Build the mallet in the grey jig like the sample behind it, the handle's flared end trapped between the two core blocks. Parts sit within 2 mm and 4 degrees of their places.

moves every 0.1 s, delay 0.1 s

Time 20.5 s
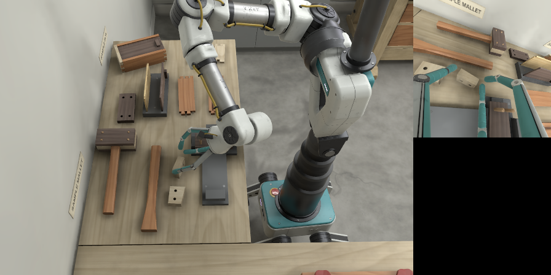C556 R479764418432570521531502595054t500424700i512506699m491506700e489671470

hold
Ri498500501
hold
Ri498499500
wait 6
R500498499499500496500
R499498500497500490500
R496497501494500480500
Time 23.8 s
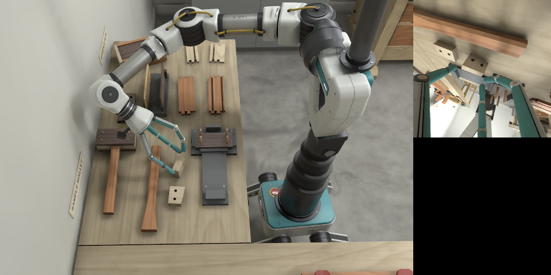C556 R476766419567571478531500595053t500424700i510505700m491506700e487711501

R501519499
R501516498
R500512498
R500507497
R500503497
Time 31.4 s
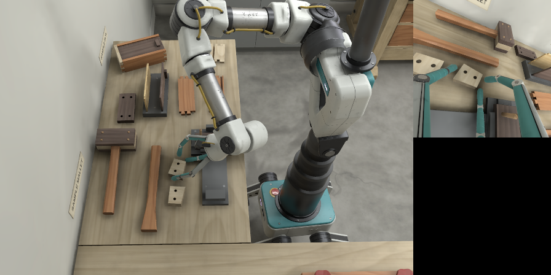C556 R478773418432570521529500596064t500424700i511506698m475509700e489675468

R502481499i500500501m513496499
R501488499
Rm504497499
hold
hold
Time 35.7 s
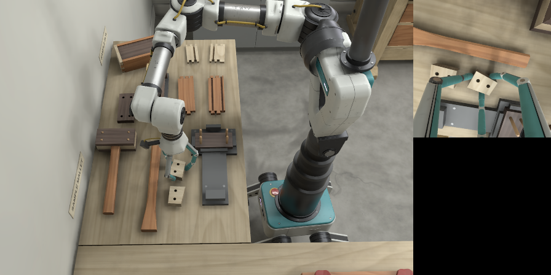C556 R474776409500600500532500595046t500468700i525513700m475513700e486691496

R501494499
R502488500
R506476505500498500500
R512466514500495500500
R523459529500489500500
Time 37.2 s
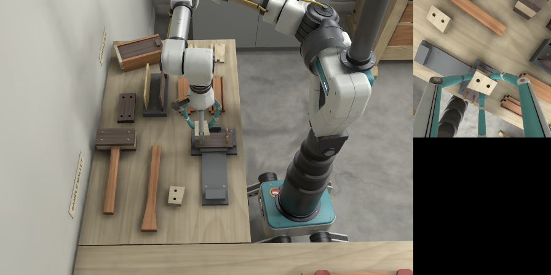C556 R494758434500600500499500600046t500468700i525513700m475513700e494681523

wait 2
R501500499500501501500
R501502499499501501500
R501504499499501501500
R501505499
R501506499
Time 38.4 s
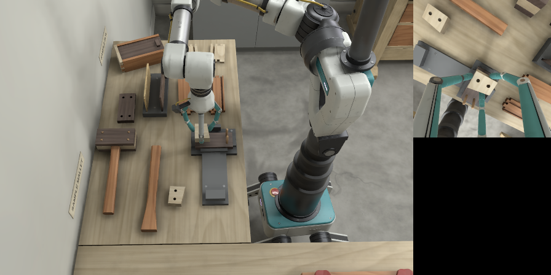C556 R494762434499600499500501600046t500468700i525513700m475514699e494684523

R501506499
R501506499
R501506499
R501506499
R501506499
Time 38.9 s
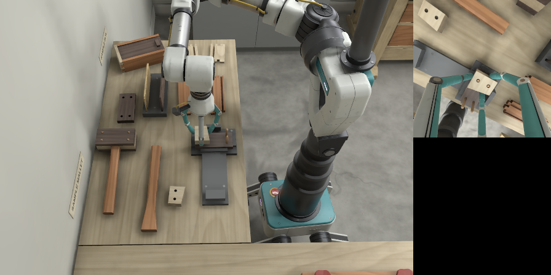C556 R493765434499600499500501600046t500468700i525513700m475514699e494685523

R501506499
R501506499
R501506499
R501506499
R502506499
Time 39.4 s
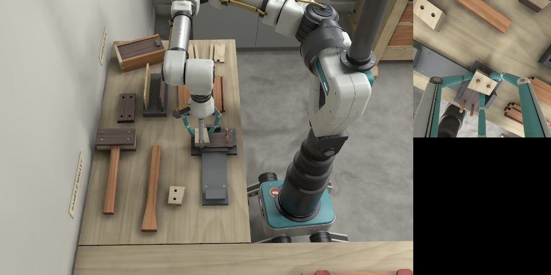C556 R493768434499600499500501600046t500468700i525513700m475514699e493687523

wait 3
R501500499t500500499i499500500m501500500
Rt500499500i499500500m500500501
R501499499i501500500m499500500
R501498499t500498501i501501500m499501500
R501495499t500498500i501501500m499501499
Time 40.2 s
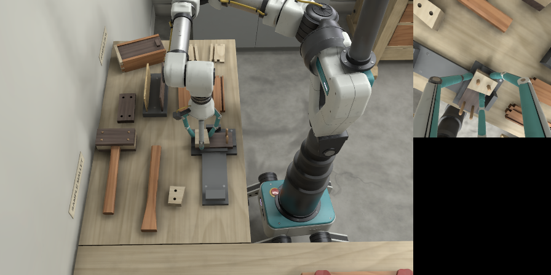C556 R494770434499600499500501600049t500467700i527513700m474514700e493688523

R501491498t500497500i502502500m498502500
R499482495t500493500i508505500m493504500
R497474489t500495499i507505499m493504500
R493472478500501500500e495485480
R489476466501502500500e491484469
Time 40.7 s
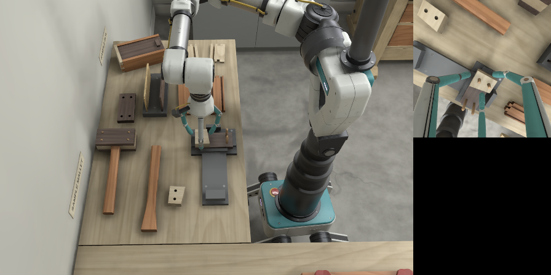C556 R493765433499600499500501600064t500460700i534518700m468518700e493685522

R483485452i500501500
R479492441501502499500
R475498431500502499500
R474501427500502500500t500501500
R476505432500502501500
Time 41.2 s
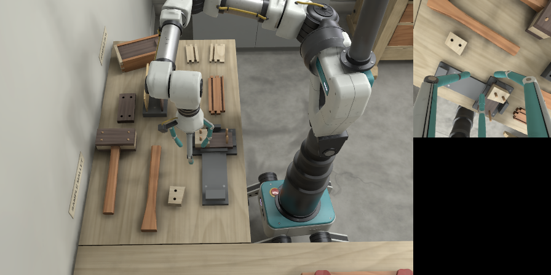C556 R485758412501600500503500600067t500460699i535520700m466519700e487682500

R479510441499502501500
R484516455499502501500
R488520467
R493517479
R497512489
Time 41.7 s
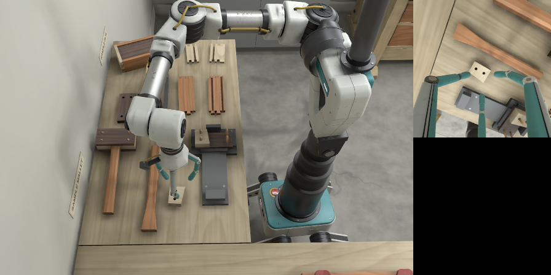C556 R475764388501600501506499600066t500461699i535520700m466519700e486686475

R499506496
hold
hold
hold
R502509499
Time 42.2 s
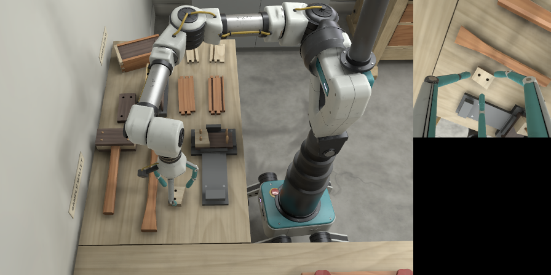C556 R474767385500600500506500600066t500461699i535520700m466519700e486688473

R501519499
R501526499
R501524499
R501515499
R502506499
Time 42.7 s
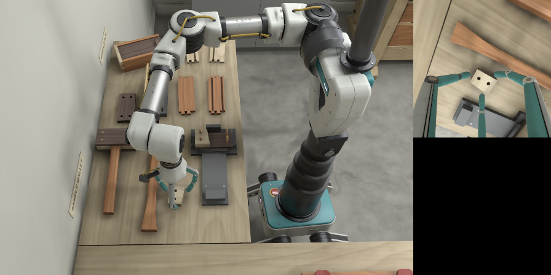C556 R474775385500600500506500600066t500461699i535520700m466519700e486692473

R501501499
hold
hold
Rt500506500i490495500m509495500
hold
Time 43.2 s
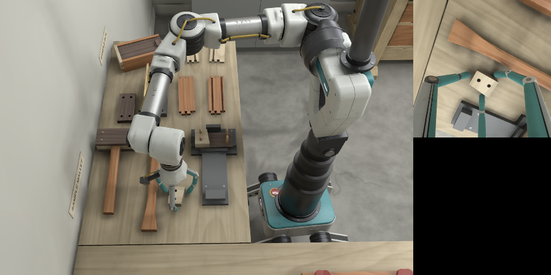C556 R474777385500600500506500600065t500461699i534520700m466519700e486693473

Ri493496500
Ri496497500m505498500
Ri494497499m507498499
Ri491496498m509498498
Ri489496497m511498498
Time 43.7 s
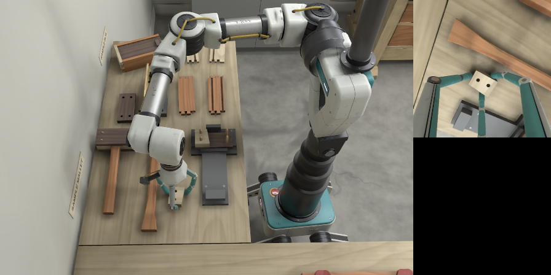C556 R474777385500600500506500600051t500466699i528515700m473515700e486693473

Rt500501501i487496497m513498498
Ri485497496m514498497
hold
hold
R501494499
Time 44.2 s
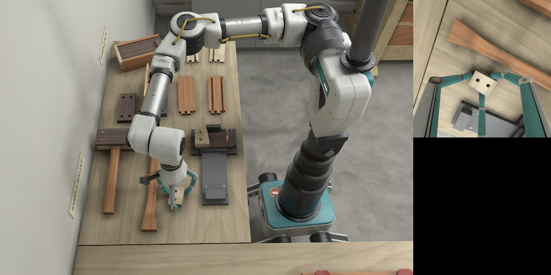C556 R474777385500600500506500600050t500466700i527514699m473514700e486693473

R502488500500501500500
R503476501500505500500
R505466504500510500500
R508458509500521500500
R513458514500531500500e502471517
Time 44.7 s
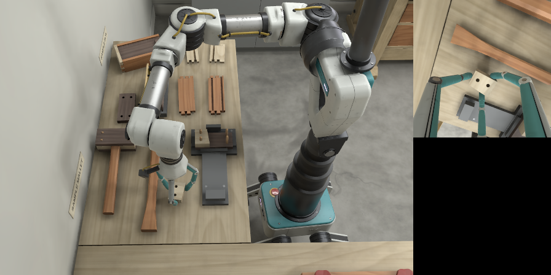C556 R475768386500600500514500599050t500466700i527514699m473514700e486689474

R518466520500542500500e502473521
R521477525501550500500e502479525
R525488530501555500500
R527495532500557499500
R529498534500557499500
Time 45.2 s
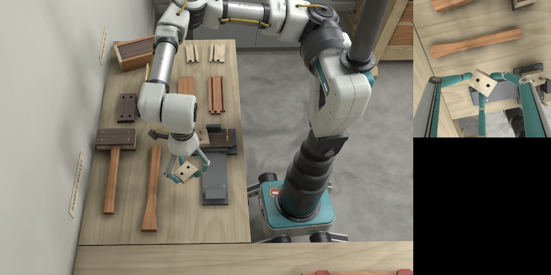C556 R483757396499600500574501567050t500466700i527514699m473514700e487679484

R529499534500557499500
R529499534501558499500
R529499534501558499500
R529499534501558500500e509484530
R529499535501558500500
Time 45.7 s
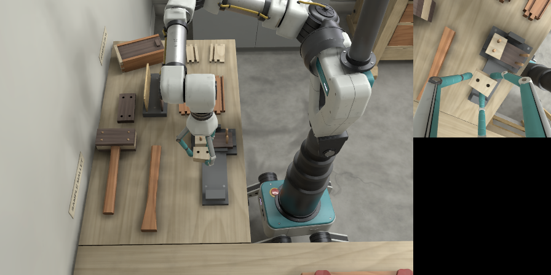C556 R496757412500600499599500485050t500466700i527514699m473514700e489674499

R529499534500558500500
R528499534500558499500
R527499532500557499500
R525499529501555499500
R519500521501543500500e510487518
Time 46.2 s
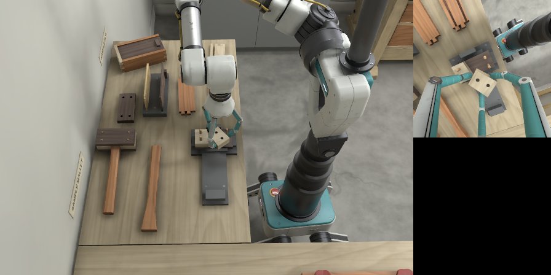C556 R508757427499600500552500414050t500466700i527514699m473514700e494667512

R513500512501529500500e514469508
R509500507501519500500e527438492
R508499505500516500500e540419482
R506499506500516500500e545422478
R505501506500515500500e541438478
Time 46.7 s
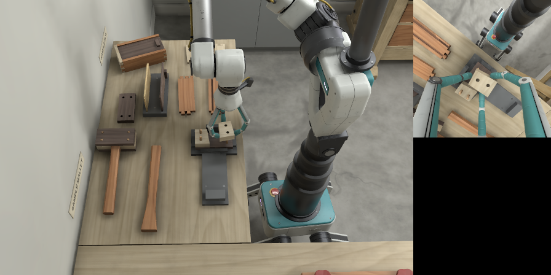C556 R513757433499600501513501401050t500466700i527514699m473514700e503648512

R503503505500513500500e532457480
R502503503500508500500e519476488
hold
hold
R501500500
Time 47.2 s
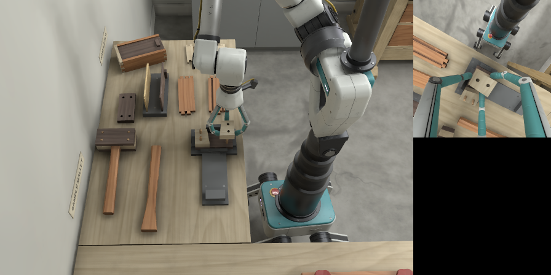C556 R514758435499600501498501400050t500466700i527514699m473514700e516629503

hold
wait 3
R500501499501500501500e502496494
R500502499502501501500e504493488
R500504498e503494488
R501505498e500498492
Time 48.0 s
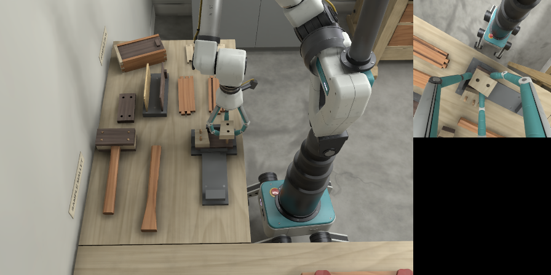C556 R514759435499600502498502400050t500466700i527514699m473514700e517628501

R501506499e499500495
R501506499
R502506499
R502506499
R501506499e499500495
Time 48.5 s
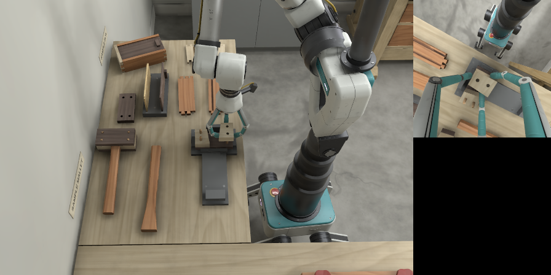C556 R514762435499600502497502400050t500466700i527514699m473515700e517627497

R501506499e500499494
R501506499e500499494
R501506499e498500495
R501506499
R501506499
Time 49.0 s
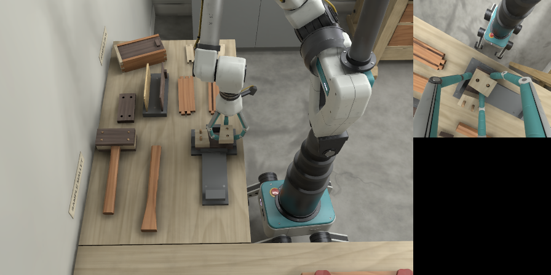C556 R514765435499600502498502400050t500466700i527514699m473515700e516627493

R501506499
R501506499e499500494
R501506499
R502506499
R501506499
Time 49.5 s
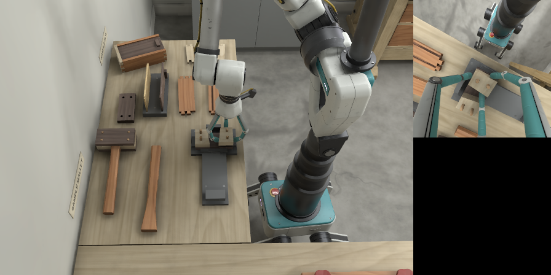C556 R514768435499600502497502400050t500466700i527514699m473515700e516627490

R501506500e499500494
Re500500496
hold
hold
Rt500501499i498501501m502500500
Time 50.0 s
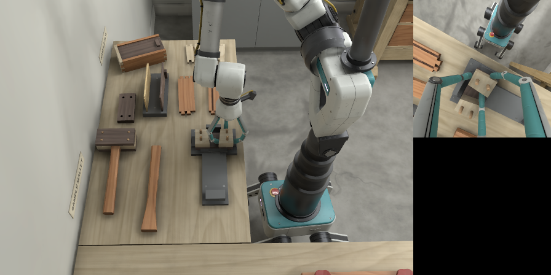C556 R514770435499600502498502400050t500466700i526513699m473515700e516627488

R501499499t500500499i499500500m501500500
Rt500499500i499500500m501500500
R501498499i500500499m500501500
R502495499t500498501i501501500m499501500
R501490499t500497501i501501500m498501500
R501479498499499501500t500496500i503502500m497502500
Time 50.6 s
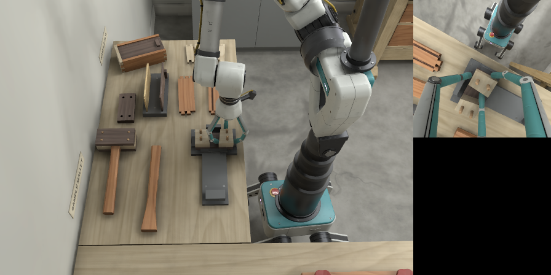C556 R514769435499600502497502400054t500464701i529515699m471516700e516626488

R499469497499497502500t500498499i503503500m496503500
R494465494497491505500t500500499m497502500
R487467488495485508500i501502500
R477477481492475514500m500501500
R467486474491468519500
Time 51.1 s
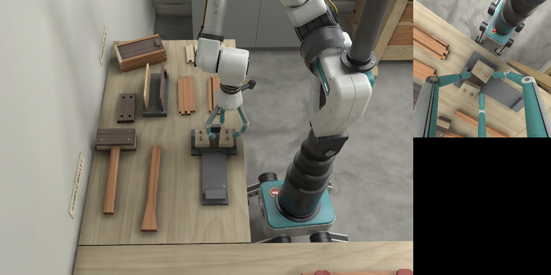C556 R510757432492600497510498401062t500462700i532518699m467518700e522622497

R458495467492462524500e496502497
R451498460495459526500e480516497
R445500455500458524500t500501500e468527496
R441500452504459520500e463534494
R443500455510463511500e456546497
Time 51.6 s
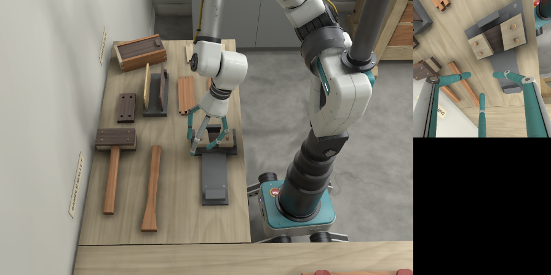C556 R487754415467591476565504424061t500462700i532518699m468519700e518626497

R449501460515467503500e450560498
R453504464519469496500e447573493
R454511466521467490500e452576475
R458518467522466485500e462570453
R465524470519470484500e474559443
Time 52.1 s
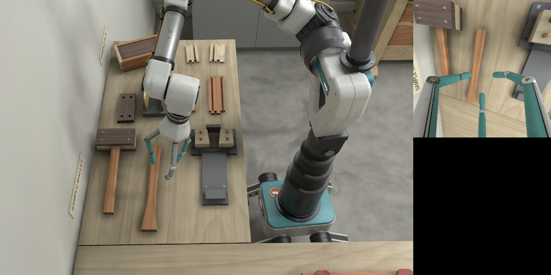C556 R465757399480597486594515470061t500463700i532518699m468519700e497652493

R474525476514476486500
R485520485508485491500
R493513493504492496500
R497506498501497499500
hold
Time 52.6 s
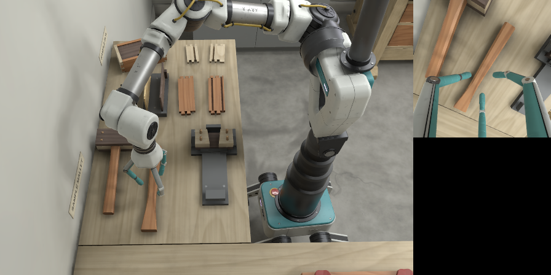C556 R457767392500600500600500499061t500463700i532518699m468519700e489672473

hold
hold
R501500499
R501509499
R501519499
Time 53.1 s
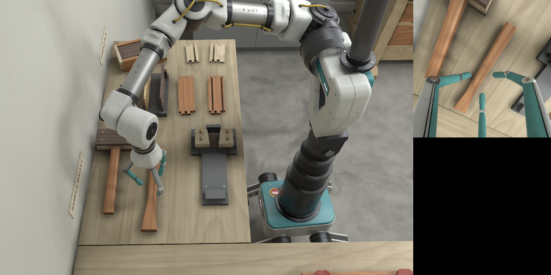C556 R457767392500600500600500499061t500463700i532518699m468519700e489672473

R501525499
R501523499
R501515499
R501506499
hold
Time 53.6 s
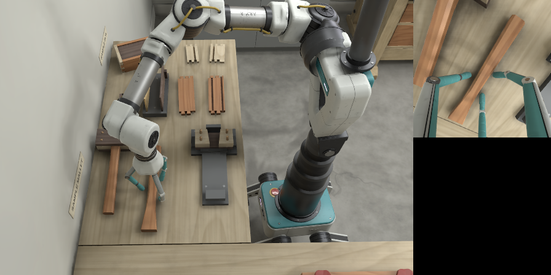C556 R457777392500600500600500499061t500463700i532518699m468519700e488677472

hold
Rt500515500i489494501m511493500
Ri487493501m513492500
Ri490494500
Rt500504499i496497499
Rt500506498i495496498m504498499
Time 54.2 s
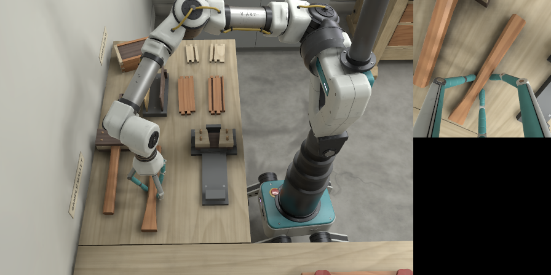C556 R457777392500600500600500499036t500475700i521513700m479512700e488677472

Rt500508498i494494498m505497499
Rt500509498i493493498m505495498
Rt500510498i493491498m505494498
Rt500511497i494490497m504493497
Rt500512497i495490497m503492497
hold
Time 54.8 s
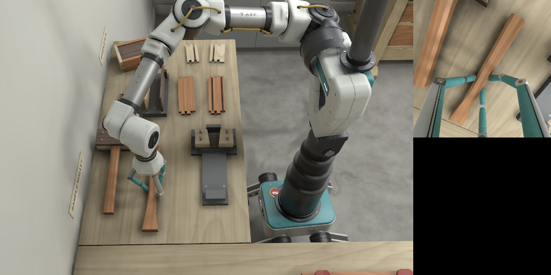C556 R457777392500600500600500499031t500477700i518512699m482512699e488677472

hold
R501494499
R502487499500499500500
R503475500500495500500
R506465501500489500500
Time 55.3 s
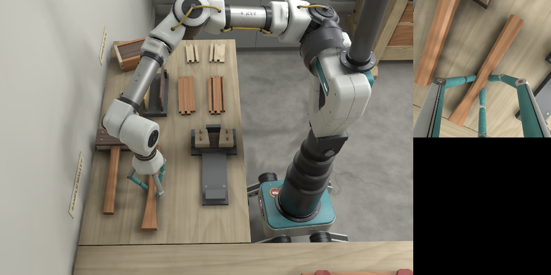C556 R457774392500600500600500500031t500476700i518512699m482511698e488677472

R510457503500479501500
R515456505500469500500
R520463507501458500500
R524474509501449500500e502490517
R528486510501444500500e501494518
